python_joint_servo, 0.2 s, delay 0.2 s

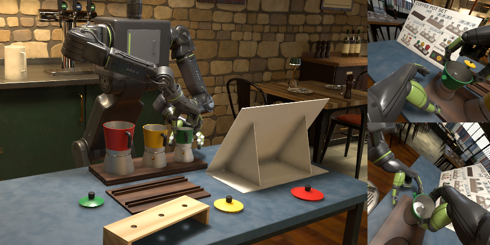R joints 92 38 -109 96 110 -39 -35, 471 -67 123, 1 0 -100, 16 99 0, 55, tips 23 12 124, 21 86 125, 5 79 124, -10 43 56, -22 42 51. L joints 21 17 -73 113 -33 -86 138, 421 -20 56, 58 -53 -62, -68 -74 0, 91, tips 14 7 124, 24 -99 126, 7 -100 125, -10 -41 61, -22 -39 56. Torso joints 472. Base. Camera 1649 -1083 567, -74 63 -26, 64 77 6
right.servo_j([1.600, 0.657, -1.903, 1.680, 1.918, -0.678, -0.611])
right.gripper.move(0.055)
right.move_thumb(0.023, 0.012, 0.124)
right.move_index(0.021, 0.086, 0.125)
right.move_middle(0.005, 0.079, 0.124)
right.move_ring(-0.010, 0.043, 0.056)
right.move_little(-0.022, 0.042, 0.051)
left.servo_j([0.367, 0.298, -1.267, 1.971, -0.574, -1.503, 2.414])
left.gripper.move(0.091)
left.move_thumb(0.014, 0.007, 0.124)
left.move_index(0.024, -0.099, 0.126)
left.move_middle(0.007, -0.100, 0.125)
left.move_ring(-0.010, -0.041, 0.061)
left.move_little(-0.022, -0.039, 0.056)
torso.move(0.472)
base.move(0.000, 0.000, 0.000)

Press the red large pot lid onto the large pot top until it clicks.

right.servo_j([1.508, 0.610, -1.774, 1.533, 2.080, -0.909, -1.026])
right.gripper.move(0.041)
right.move_thumb(0.016, 0.034, 0.121)
right.move_index(0.022, 0.070, 0.124)
right.move_middle(0.006, 0.075, 0.124)
right.move_little(-0.021, 0.042, 0.051)
left.servo_j([0.303, 0.418, -1.295, 2.131, -0.620, -1.546, 2.427])
left.gripper.move(0.090)
left.move_thumb(0.015, 0.006, 0.124)
left.move_index(0.023, -0.099, 0.126)
left.move_middle(0.006, -0.099, 0.125)
left.move_ring(-0.010, -0.041, 0.065)
left.move_little(-0.021, -0.039, 0.060)
torso.move(0.473)
